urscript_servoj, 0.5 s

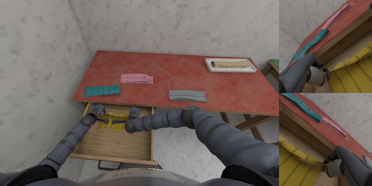R joints 48 2 -113 71 0 -73 116, 473 47 741, 20 -2 -98, 98 -9 20, 0, tips 15 40 125, 16 55 126, 6 45 63, -10 43 56, -22 42 51. L joints -3 28 -21 87 4 -27 28, 493 264 739, 21 -2 -98, -97 9 -21, 0, tips 14 -35 125, 17 -50 125, 7 -45 63, -10 -43 56, -22 -42 51. Torso joints 804. Base. Head 0 54. Camera 123 0 1506, 58 0 -81, 0 -100 0
servoj([0.8357, 0.0286, -1.9653, 1.2389, 0.0049, -1.2797, 2.0224]) # right
rq_move(255) # right
set_thumb([0.015, 0.040, 0.125]) # right
set_index([0.016, 0.055, 0.126]) # right
set_middle([0.006, 0.045, 0.063]) # right
set_ring([-0.010, 0.043, 0.056]) # right
set_little([-0.022, 0.042, 0.051]) # right
servoj([-0.0607, 0.4932, -0.3748, 1.5193, 0.0781, -0.4794, 0.4802]) # left
rq_move(255) # left
set_thumb([0.014, -0.035, 0.125]) # left
set_index([0.017, -0.050, 0.125]) # left
set_middle([0.007, -0.045, 0.063]) # left
set_ring([-0.010, -0.043, 0.056]) # left
set_little([-0.022, -0.042, 0.051]) # left
set_torso([0.804])
set_base([0.000, 0.000, 0.0000])
set_head([0.0006, 0.9485])

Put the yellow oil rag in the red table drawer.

servoj([0.8093, 0.0185, -1.9765, 1.2501, -0.0375, -1.3216, 2.0476]) # right
set_thumb([0.018, 0.066, 0.112]) # right
set_index([0.022, 0.025, 0.112]) # right
set_ring([-0.010, 0.043, 0.055]) # right
set_little([-0.021, 0.041, 0.051]) # right
servoj([-0.1049, 0.4960, -0.3503, 1.5383, 0.0558, -0.4470, 0.4871]) # left
set_thumb([0.018, -0.063, 0.113]) # left
set_index([0.022, -0.026, 0.112]) # left
set_middle([0.007, -0.044, 0.064]) # left
set_little([-0.021, -0.041, 0.052]) # left
set_base([0.000, 0.000, 0.0002])
set_head([-0.0013, 0.9478])
